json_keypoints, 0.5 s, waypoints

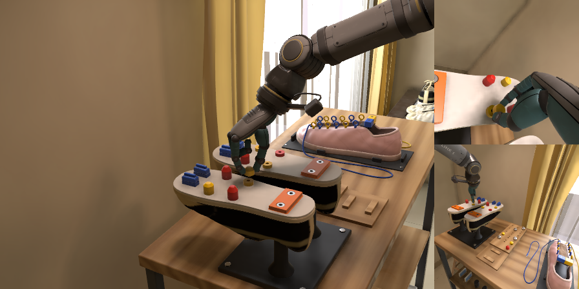R 543 151 191, 0 0 -100, 70 71 0, 6, tips 13 26 104, 13 51 105, 6 38 53. Base. Camera 142 851 612, 50 -76 -42, -85 -53 -6
{"arm": {"points": [542.9, 150.7, 310.6, 534.0, 141.8, 190.5, 552.3, 160.3, 190.6], "thumb": [13.0, 25.6, 104.1], "index": [13.2, 50.7, 105.1], "middle": [5.6, 37.8, 52.8]}, "base": [0.0, 0.0, 0.000]}

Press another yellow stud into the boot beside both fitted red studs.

{"arm": {"points": [543.1, 153.6, 305.0, 536.2, 146.8, 185.0, 550.3, 161.1, 185.0], "thumb": [16.0, 45.5, 97.1], "index": [16.5, 31.9, 97.2], "middle": [5.6, 37.8, 52.7]}, "base": [-0.2, 0.1, 0.001]}
